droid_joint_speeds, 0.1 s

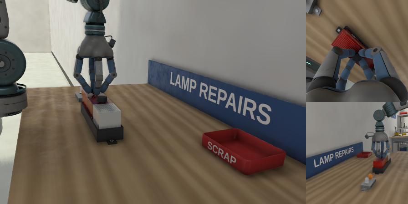R joints 21 -30 -13 129 0 65 97, 461 -20 951, 0 0 -100, 3 -100 0, 22, tips 0 -20 157, 20 0 157, 0 21 158, -21 0 157. Torso joints 528. Base. Camera 340 -815 1130, 36 90 -27, 93 -36 5

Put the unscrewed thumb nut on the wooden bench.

[0.26, -0.43, 0.09, -0.08, 0.03, -0.01, -2.06, 0.96, 0.000, 0.000, 0.000, 0.000, 0.000, 0.000, 0.000, 0.000, 0.000, 0.000, 0.000, 0.000, 0.000, 0.000, 0.000, 0.00]
